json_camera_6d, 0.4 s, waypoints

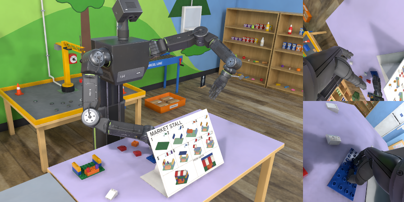R 41 300 1562, -3 93 37, 75 -23 63, 10, tips 15 23 90, 15 56 91, 5 36 63, -8 34 56, -18 33 50. L 360 -36 1629, -59 75 -30, 1 -37 -93, 81, tips 13 10 103, 18 -89 104, 3 -90 105, -11 -90 102, -24 -88 86. Base. Camera 865, 3 -93 -37
{"right": {"position": [0.041, 0.300, 1.562], "rotation": [-0.666, -0.298, 0.684, 0.746, -0.229, 0.626], "gripper": 0.010, "thumb": [0.015, 0.023, 0.090], "index": [0.015, 0.056, 0.091], "middle": [0.005, 0.036, 0.063], "ring": [-0.008, 0.034, 0.056], "little": [-0.018, 0.033, 0.050]}, "left": {"position": [0.360, -0.036, 1.629], "rotation": [0.805, 0.555, -0.207, 0.014, -0.367, -0.930], "gripper": 0.081, "thumb": [0.013, 0.010, 0.103], "index": [0.018, -0.089, 0.104], "middle": [0.003, -0.090, 0.105], "ring": [-0.011, -0.090, 0.102], "little": [-0.024, -0.088, 0.086]}, "base": [0.000, 0.000, 0.000]}

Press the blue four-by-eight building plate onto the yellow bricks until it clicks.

{"right": {"position": [0.041, 0.302, 1.563], "rotation": [-0.666, -0.299, 0.684, 0.746, -0.230, 0.625], "gripper": 0.004, "thumb": [0.015, 0.027, 0.089], "index": [0.015, 0.052, 0.090], "middle": [0.005, 0.036, 0.058], "ring": [-0.008, 0.034, 0.053], "little": [-0.017, 0.033, 0.047]}, "left": {"position": [0.360, -0.036, 1.629], "rotation": [0.806, 0.555, -0.207, 0.014, -0.366, -0.930], "gripper": 0.081, "thumb": [0.013, 0.010, 0.103], "index": [0.018, -0.089, 0.104], "middle": [0.003, -0.089, 0.105], "ring": [-0.011, -0.090, 0.102], "little": [-0.024, -0.088, 0.086]}, "base": [0.000, 0.000, 0.000]}
